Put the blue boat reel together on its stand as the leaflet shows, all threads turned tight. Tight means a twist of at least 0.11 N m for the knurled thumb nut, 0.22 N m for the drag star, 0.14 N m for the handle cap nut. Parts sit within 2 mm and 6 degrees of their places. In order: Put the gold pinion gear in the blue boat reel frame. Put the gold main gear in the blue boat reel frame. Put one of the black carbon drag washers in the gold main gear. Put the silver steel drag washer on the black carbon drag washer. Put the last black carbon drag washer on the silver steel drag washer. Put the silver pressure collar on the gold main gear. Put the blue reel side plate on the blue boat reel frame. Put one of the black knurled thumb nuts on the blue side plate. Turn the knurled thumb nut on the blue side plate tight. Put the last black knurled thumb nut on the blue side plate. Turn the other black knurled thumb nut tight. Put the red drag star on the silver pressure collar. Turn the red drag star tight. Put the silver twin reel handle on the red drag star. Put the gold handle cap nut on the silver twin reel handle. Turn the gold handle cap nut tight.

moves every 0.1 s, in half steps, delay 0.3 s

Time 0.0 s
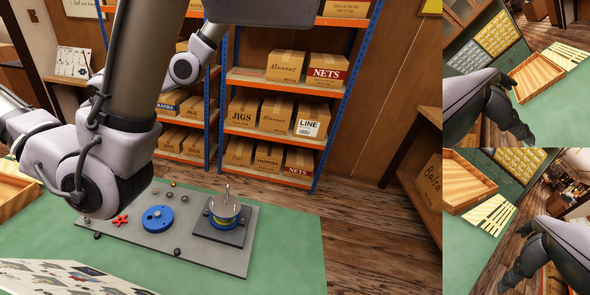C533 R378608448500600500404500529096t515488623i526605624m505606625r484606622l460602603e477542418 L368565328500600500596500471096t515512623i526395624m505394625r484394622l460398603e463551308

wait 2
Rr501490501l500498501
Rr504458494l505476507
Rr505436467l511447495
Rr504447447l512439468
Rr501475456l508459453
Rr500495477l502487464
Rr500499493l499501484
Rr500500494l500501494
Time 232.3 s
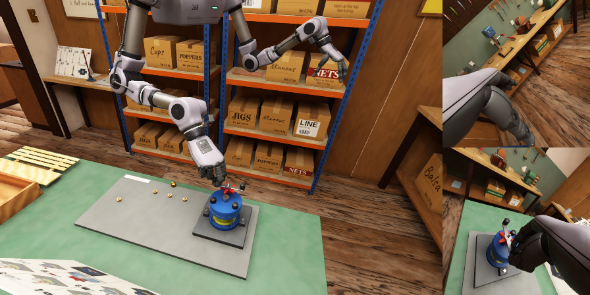C533 R499613379509600498560494421016t515533624i522564625m505564625r488543556l472540551e416562451 L624565504500600500417500556096t515512623i526395624m505394625r484394622l460398603e544560549

R500488500t500496500i500503500m500502500r500499505l500499504
R500466500m500503500r500499505l500499504
R483462513500504502500r500499504
R454478537498510502500l500499502
R433500558498514502500
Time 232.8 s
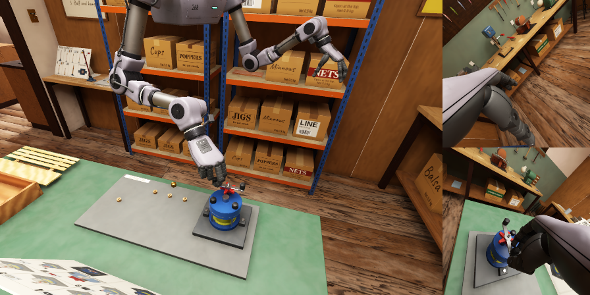C533 R499612379509600498560493421022t515529624i522566625m505565625r489541562l473539556e416562450 L624565504500600500417500556096t515512623i526395624m505394625r484394622l460398603e544560549

R426518564498514502500
R426528562498512502500
R429536560498510502500
R431544558498510502500
R433552554498510502500
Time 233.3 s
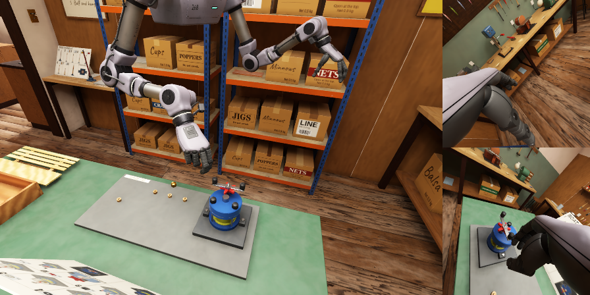C533 R486608389507600496553493416028t515526624i522568625m505568625r489540566l473537559e404557461 L624565504500600500417500556096t515512623i526395624m505394625r484394622l460398603e544560550

R437558551498508500500
R443566549500508500500
R454570539500508502500
R464574530498508502500
R477564519500506500500
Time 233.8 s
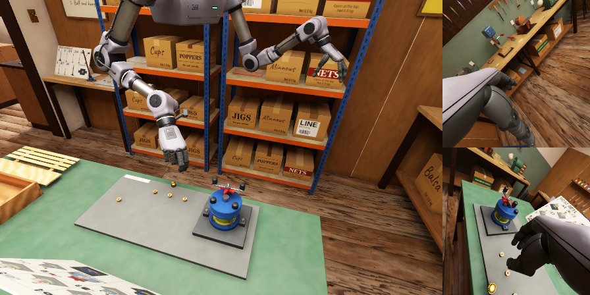C533 R467621404505600493545492411028t515526624i522568625m505568625r489540566l473537559e394548478 L624565504500600500417500556096t515512623i526395624m505394625r484394622l460398603e544560549

R489548509500504500500
R498528500500502500500
R500512500
hold
R500500500
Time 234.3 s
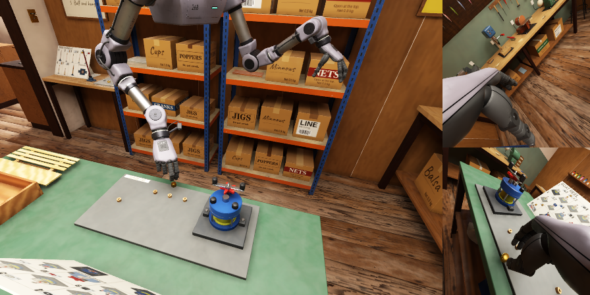C533 R459638411503600492539491409028t515526624i522568625m505568625r489540566l473537559e395548480 L624565504500600500417500556096t515512623i526395624m505394625r484394622l460398603e544560549

hold
R502506498
R502518496
R502528496
R500528498
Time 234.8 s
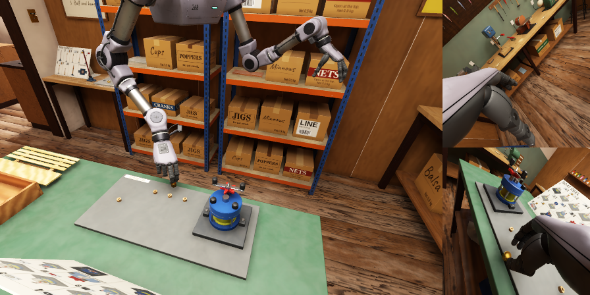C533 R459640411503600492539492408028t515526624i522568625m505568625r489540566l473537559e395548480 L624565504500600500417500556096t515512623i526395624m505394625r484394622l460398603e544560549

R502524498
R502516498
R500508500
hold
hold
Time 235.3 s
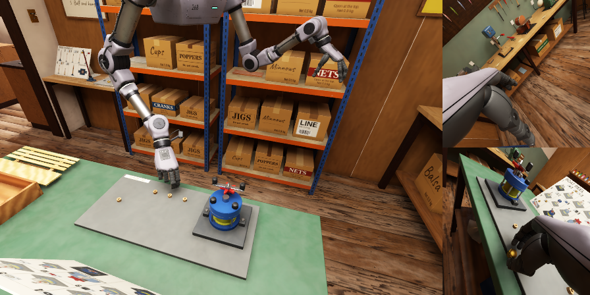C533 R459646411503600492539491408028t515526624i522568625m505568625r489540566l473537559e398551477 L624565504500600500417500556096t515512623i526395624m505394625r484394622l460398603e544560549

Rt500501500i500498500m500499500
Rt500504500i500495500m500495500
Rt500508500
Rt500504500i500495500m500495500
Rt500503500i500495500m500495500
Rt500503500i500495500m500495500
hold
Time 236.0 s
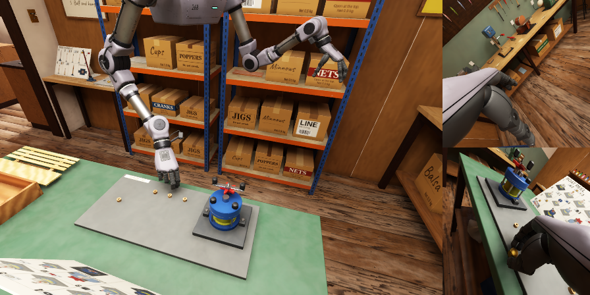C533 R459647411503600492539491408021t515529624i522565625m505565625r489540566l473537559e398551477 L624565504500600500417500556096t515512623i526395624m505394625r484394622l460398603e544560549

Rt500502499i500498499m500499499
Rt501508497i500495498m500497498r500500498l500500498
Rt501515495i499492497m500494497r500500497
Rt502516495m500493497l500500497
Ri499492497m500493497r500500497
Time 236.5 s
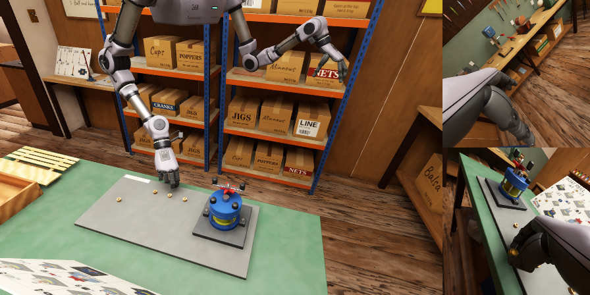C533 R459647411503600492539491408014t515531624i522561626m505560626r489540566l473537559e398551477 L624565504500600500417500556096t515512623i526395624m505394625r484394622l460398603e544560549

Ri499491497r500500497l500500498
Rm500493497l500500498
Rr500500497l500500498
R500496500
R500476500r500501497l500501498
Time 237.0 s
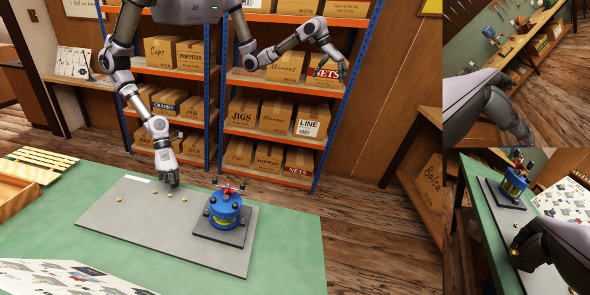C533 R459647411503600492539492408012t515533624i522560625m505560625r489540562l473537556e398551477 L624565504500600500417500556096t515512623i526395624m505394625r484394622l460398603e544560549

R500450498500498500500
R506424492500490500500
R519406485498484500500r500501498l500501498
R531404476498478500500
R544412468500476502500
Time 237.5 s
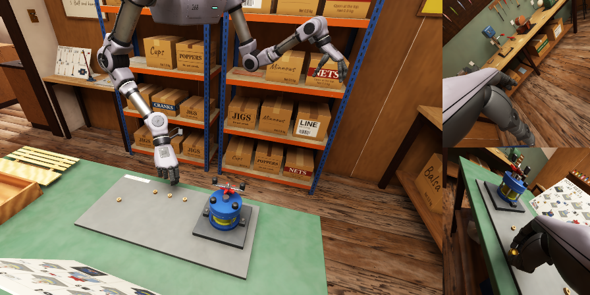C533 R459643411504600492539492408012t515533624i522560625m505559625r488541558l473538554e396549478 L624565504500600500417500556096t515512623i526395624m505394625r484394622l460398603e544560549

R556420461500472502500
R565432456500470500500r500501500l500501499
R571442450500470500500
R577450444500468500500
R579460444500468500500
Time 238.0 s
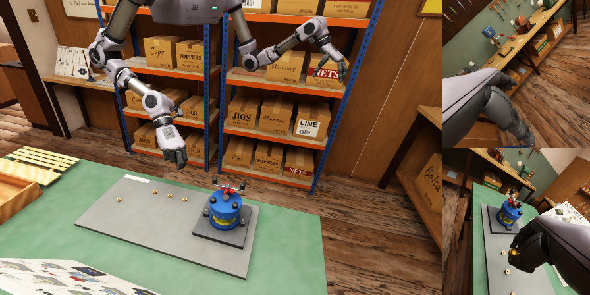C533 R469617404505600493558491419012t515533624i522560625m505559625r488542556l472539551e391546474 L624565504500600500417500556096t515512623i526395624m505394625r484394622l460398603e544560549

R581468440500468502500
R583478441502466502500
R583486441502464500500
R579498442500460500500
R569512450500460500500
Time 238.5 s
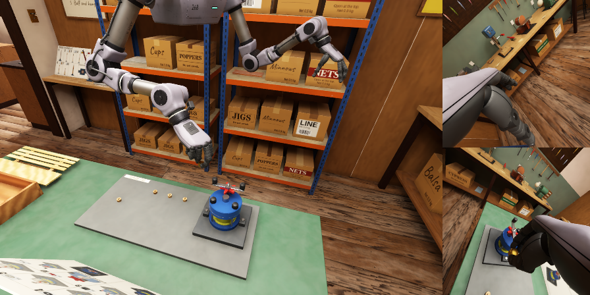C533 R488605391507600495577492437012t515533624i522560625m505559625r488543556l472540550e400554450 L624565504500600500417500556096t515512623i526395624m505394625r484394622l460398603e544560549

R542524468500472498500
R515528489500486498500
R500522500
R500508500500500500500
hold
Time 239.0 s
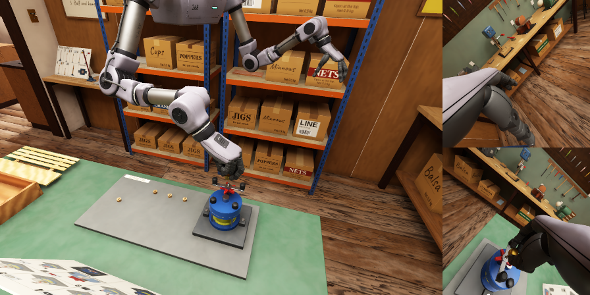C533 R509606376507600498595492469012t515533624i522560625m505559625r488543556l472540550e418559432 L624565503500600500417500556096t515512623i526395624m505394625r484394622l460398603e544560549

hold
R498502502
R498506502502500502500
R500510502
R502512500
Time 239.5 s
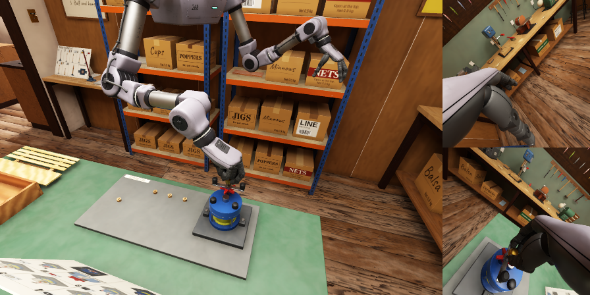C533 R509609376507600498595493471012t515533624i522560625m505559625r488543556l472540550e419559432 L624565504500600500417500556096t515512623i526395624m505394625r484394622l460398603e544560549

R500510500
R498508500500504500500
R500504500500526500500
R500502502500552500500
R500502502500576500500
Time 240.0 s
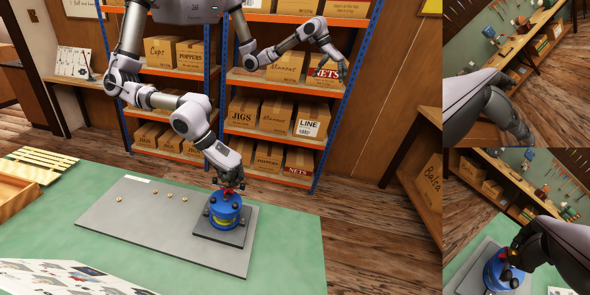C533 R509611376506600499595494471012t515533624i522560625m505559625r488543556l472540550e420560433 L624565504500600500417500556096t515512623i526395624m505394625r484394622l460398603e544560549

R500502500500594500500
R502502502498604502500
R502502500498604502500
R502502500498606502500
R500500500498606502500
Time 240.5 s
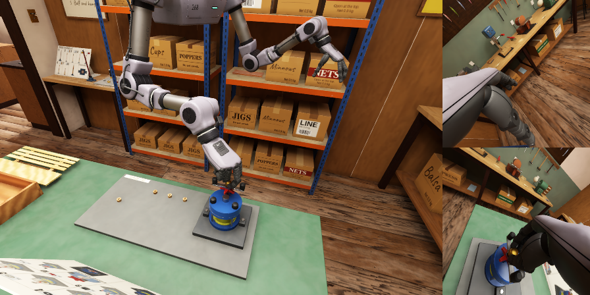C533 R509612376506600497566494425012t515533624i522560625m505560625r488543556l472540550e429565448 L624565504500600500417500556096t515512623i526395624m505394625r484394622l460398603e544560549

R500500500500608502500
R500502498500604502500
R500502498500606502500
R500500500500602502500
R500500500500586502500
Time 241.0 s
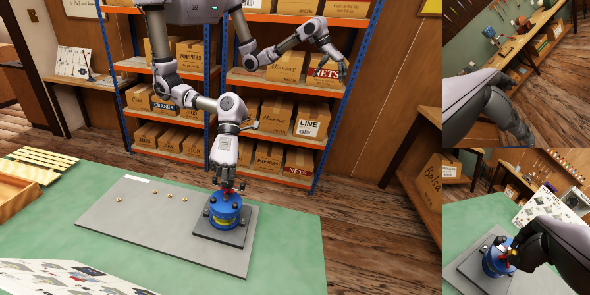C533 R510612376500600494475494403012t515533624i522560625m505559625r488543556l472540550e455567458 L624565504500600500417500556096t515512623i526395624m505394625r484394622l460398603e544560549

R498500500502566502500
R498500500502538502500
Rt501515495m500494498
hold
hold
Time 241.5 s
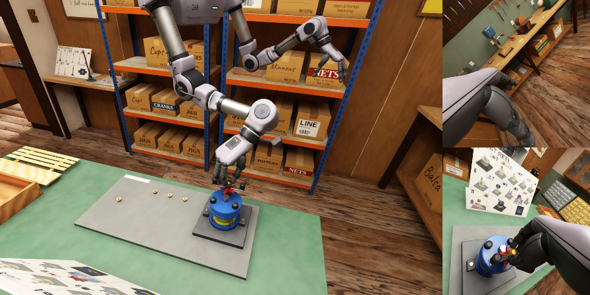C533 R510612375495600495411494456012t515533624i522560625m505559625r488543556l472540550e475561445 L624565504500600500417500556096t515512623i526395624m505394625r484394622l460398603e544560549

Rt501512496i500494498m500496498
Rt500504499i500498499m500498499
Rt500499500i500501500m500501500
hold
Ri500501500m500501500
Rt500499500i500501500m500501500
Rt500498500i500503500m500503500
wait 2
Ri500501500m500502500r500499502l500499502
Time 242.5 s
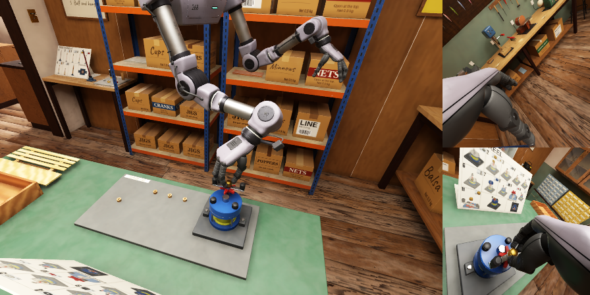C533 R509612375494600496408493461016t515530624i522562625m505561625r488543556l472540550e477561443 L624565504500600500417500556096t515512623i526395624m505394625r484394622l460398603e544560549

R500500500500498500500i500501500r500499505l500499504
R500498500500476502500i500501500r500499505l500499504
R500496502500450504500m500501500r500499505l500499505
R500496504500426504500r500499505l500499505
R500494502500410502500r500499504
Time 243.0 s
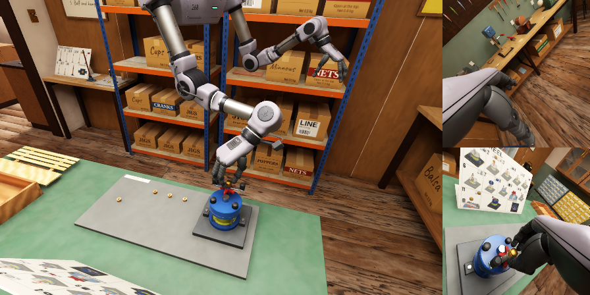C533 R509612375494600496409493460021t515529624i522564625m505564625r488542558l472539552e476561443 L624565504500600500417500556096t515512623i526395624m505394625r484394622l460398603e544560549

R498494500500402500500r500499503
R498496500500400498500r500499502l500500501
R498498500498402498500
R498498500498400498500
R498498500500400498500
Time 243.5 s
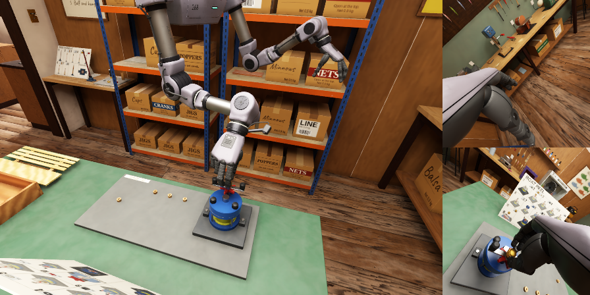C533 R509610376496600493465492407022t515529624i522565625m505565625r489540565l473538559e461566456 L624565504500600500417500556096t515512623i526395624m505394625r484394622l460398603e544560549

R498498498500402498500
R498502498500402498500
R500506500500404498500i500499500m500499500
R500506498500418496500t500504500i500495500m500496500
R500504498502438496500
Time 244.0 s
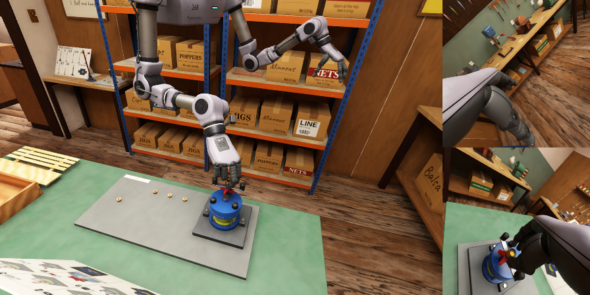C533 R509610376503600493554492416022t515529624i522565625m505565625r489540566l473538559e435567455 L624565504500600500417500556096t515512623i526395624m505394625r484394622l460398603e544560550

R500502500502466498500i500495500m500495500
Rt500501500i500499500m500499500
R500502500502498500500t501507498i500496499m500498499r500500498l500500499
Rt501514495i499493497m500496497r500500497l500500497
R500500500t502516495i499492497m500494497
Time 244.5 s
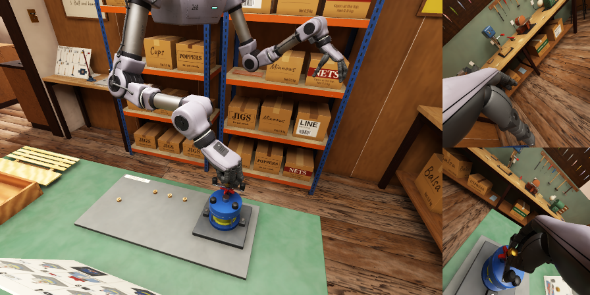C533 R509612376508600495590491458016t515531624i522562626m505561625r489540566l473538559e421562438 L624565504500600500417500556096t515512623i526395624m505394625r484394622l460398603e544560549

R500500500500504500500t501516495i499491497m500494498r500500497
R502500500500524500500t501515496i499490497r500500497l500500498
R502500500500548500500l500500498
R504500500500572500500r500500497l500500498
R502502500500590500500t503515495l500501498
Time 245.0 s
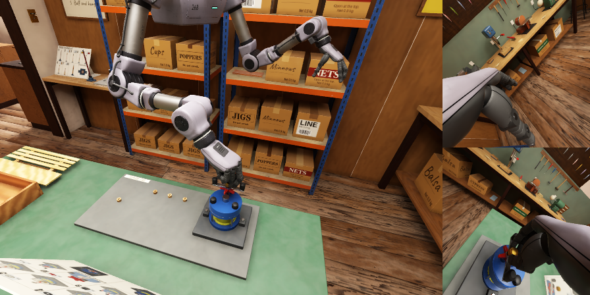C533 R509612375507600496589492455012t515533623i522561625m505559624r489540562l473538556e421562438 L624565504500600500417500556096t515512623i526395624m505394625r484394622l460398603e544560549

R502502500498596500500i499492497r500501497l500501498
R502502500498600502500
R502500498498600502500r500501498l500501498
R502500498498600502500
R502502498500602502500
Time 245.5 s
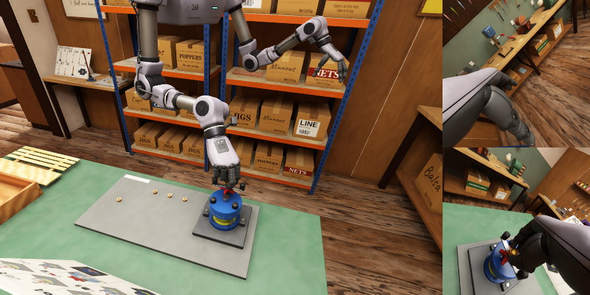C533 R509612376504600493542492410012t514533624i522560625m505559624r489540559l473539553e436567455 L624565504500600500417500556096t515512623i526395624m505394625r484394622l460398603e544560549

R500502498500602502500r500501499l500501499
R500500498500602502500
R500500498500598502500t503511496i499494498m500496498
R500500498500584502500t501504499i500498499m500499499
R498500498500560502500t500499500i500501500m500501500r500499501l500499501
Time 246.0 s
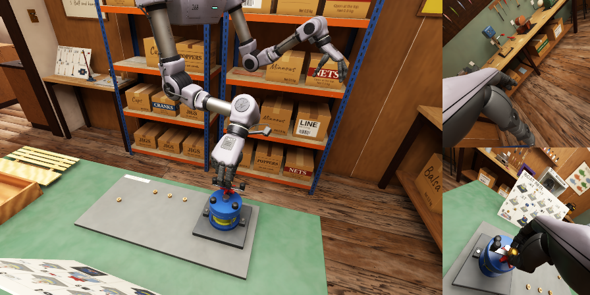C533 R510612376497600493453492412012t514533624i522560625m505559624r488541557l472540551e462566456 L624565504500600500417500556096t515512623i526395624m505394625r484394622l460398603e544560549

R498498500502512502500
R498496500502462502500t500499500i500501500m500501500
R498494502502428500500i500501500m500501500
R498494502500408500500t500499500i500502500m500502500
R498496502500402500500i500502500
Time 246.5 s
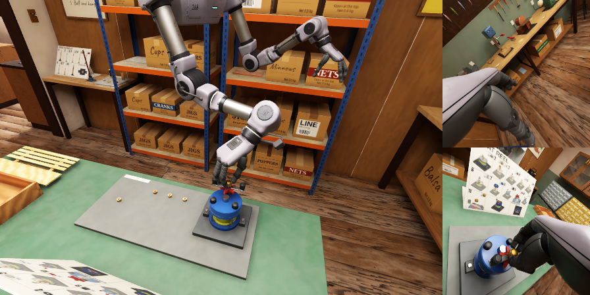C533 R510612375493600495412491453015t514531624i522561625m505561625r488541557l472540551e476561445 L624565503500600500417500556096t515512623i526395624m505394625r484394622l460398603e544560549

R498496502500400500500
R498498500498402500500i500501500m500502500r500499503l500499503
R498498498498400498500t501499500i500501500r500499506l500499505
R498498500500400498500i500501500m500502500
R498500500500402498500r500500505l500499504
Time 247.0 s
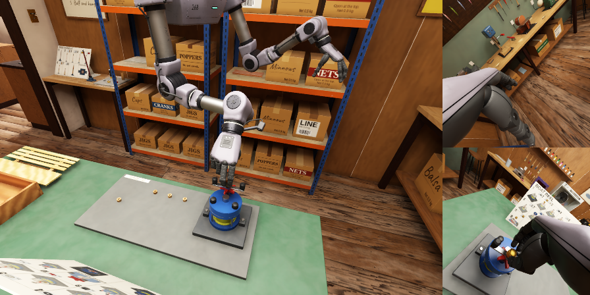C533 R510610376498600492483492402019t514530624i522564625m505563625r488541557l472539552e457567458 L624565504500600500417500556096t515512623i526395624m505394625r484394622l460398603e544560549

R498502498500400498500r500500504l500499503
R498504498500404498500t500501501m500500501l500499503
R500506498500418498500t500504501i500496501m500497501
R500506500502436498500i500496500
R500504500502464498500i500495500m500495500
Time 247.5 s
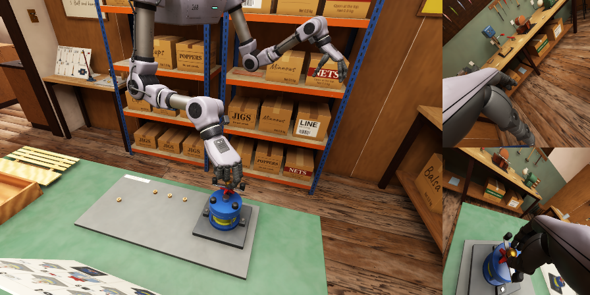C533 R509611375505600493568492427021t515529624i522565625m505565625r489540565l473538558e431566451 L624565504500600500417500556096t515512623i526395624m505394625r484394622l460398603e544560549

R500500500t500504498i500499499m500499499
Rt501510497i500496499m500497498r500500499l500500499
Rt501517495i499494498m500495498r500500497l500500497
R500500498500504498500t502518494i499492497m500493497
R502500498500524500500i499492497r500500497
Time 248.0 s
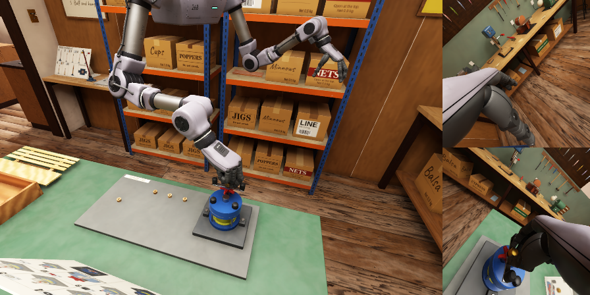C533 R509612376507600496591492459015t515531625i522561625m505561625r489540566l473537560e421562438 L624565504500600500417500556096t515512623i526395624m505394625r484394622l460398603e544560549

R504498498500548500500t501517494i499491497r500500497l500500498
R504498498500574500500l500500498
R502500498500590500500r500500497l500500498
R504500498498600500500r500501497l500500498
R502498498498602502500
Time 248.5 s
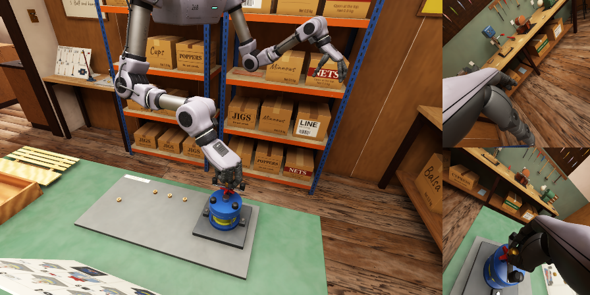C533 R509612376507600495578492438012t514533624i522561625m505560624r489540561l473537556e424564443 L624565504500600500417500556096t515512623i526395624m505394625r484394622l460398603e544560549

R502498498498602502500t503517495r500501498l500501498
R502500496498600502500
R502500498498600502500r500501498l500501498
R500498498498598502500
R500500498500598502500
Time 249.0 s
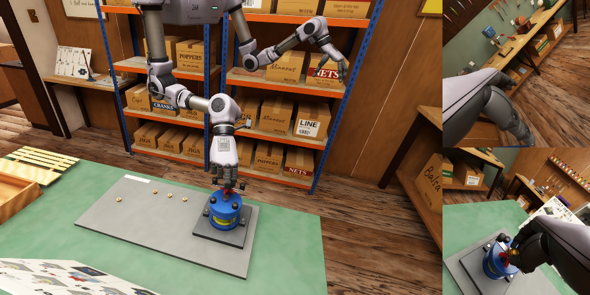C533 R510612376501600492497492400012t514533624i522560625m505560624r488541558l473538553e446568459 L624565504500600500417500556096t515512623i526395624m505394625r484394622l460398603e544560549

R500500498500600502500t503513496i500494498m500496498r500501499l500501499
R500498498500586502500t501504499i500498500m500498500r500500501l500501500
R498498498500562502500t500499500i500501500m500501500l500500501
R498496500502512502500r500499501l500499501
R498494500502462502500t500499500i500501500
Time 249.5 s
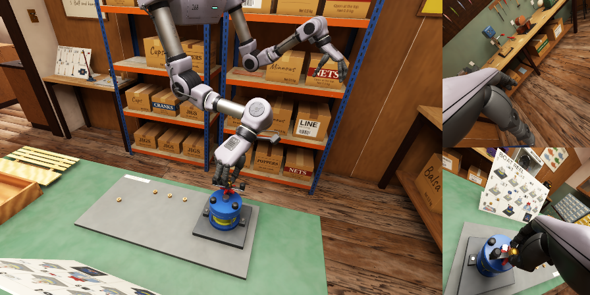C533 R510612375494600495419492441012t514533624i522560625m505560624r488542556l472539551e471564449 L624565504500600500417500556096t515512623i526395624m505394625r484394622l460398603e544560549

R498494502500428502500i500501500m500501500
R498494502500410500500t500498500i500503500m500503500
R498496502500404500500i500502500
R498496500498400500500m500501500
R498498500498398500500i500501500m500501500r500499504l500499503
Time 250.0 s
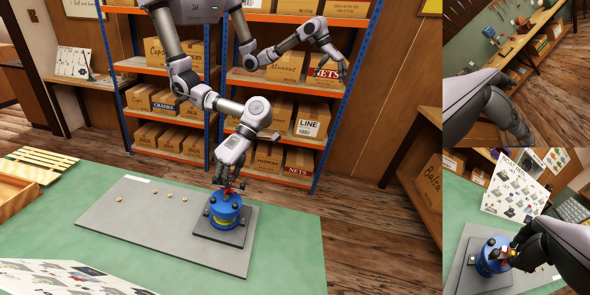C533 R510611375494600494433492426017t514530625i522562625m505561624r488542557l473538552e470564450 L624565504500600500417500556096t515512623i526395624m505394625r484394622l460398603e544560549

R498498500500398498500t501499499i500501500r500499505l500499505
R498498500500402498500t501500500i500502500m500502501r500498506
R498500500500402498500r500500505l500500504
R498502500500400498500r500500504l500500503
R498504498500402498500t500502500i500499500m500499500
